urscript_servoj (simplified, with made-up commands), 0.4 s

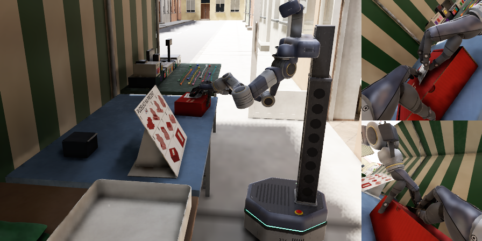R joints 17 21 -29 80 110 -48 -91, 558 28 907, 45 79 -41, 20 35 91, 0, tips 15 40 124, 20 51 125, 4 52 125, -12 51 122, -27 49 109. L joints 45 67 -95 109 13 -58 56, 556 91 876, 43 0 -90, -85 34 -40, 96, tips 15 12 123, 21 -104 125, 4 -106 125, -12 -107 122, -28 -103 103. Torso joints 491. Base. Camera 87 2020 1398, 28 -91 -31, -96 -29 -1
right: servoj([0.2963, 0.3707, -0.5005, 1.3902, 1.9264, -0.8411, -1.5819])
right: rq_move(255)
right: set_thumb([0.015, 0.040, 0.124])
right: set_index([0.020, 0.051, 0.125])
right: set_middle([0.004, 0.052, 0.125])
right: set_ring([-0.012, 0.051, 0.122])
right: set_little([-0.027, 0.049, 0.109])
left: servoj([0.7934, 1.1671, -1.6549, 1.9108, 0.2315, -1.0172, 0.9803])
left: rq_move(0)
left: set_thumb([0.015, 0.012, 0.123])
left: set_index([0.021, -0.104, 0.125])
left: set_middle([0.004, -0.106, 0.125])
left: set_ring([-0.012, -0.107, 0.122])
left: set_little([-0.028, -0.103, 0.103])
set_torso([0.491])
set_base([0.000, 0.000, 0.0000])

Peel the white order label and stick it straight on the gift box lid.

right: servoj([0.2955, 0.3737, -0.5003, 1.3875, 1.9273, -0.8405, -1.5808])
right: set_thumb([0.017, 0.049, 0.121])
right: set_index([0.020, 0.041, 0.121])
right: set_middle([0.004, 0.051, 0.125])
right: set_ring([-0.012, 0.049, 0.120])
left: servoj([0.7982, 1.1402, -1.6751, 1.8866, 0.1985, -0.9900, 0.9836])
left: set_index([0.021, -0.106, 0.125])
left: set_middle([0.004, -0.105, 0.126])
left: set_little([-0.028, -0.104, 0.102])
set_base([0.000, 0.000, 0.0001])
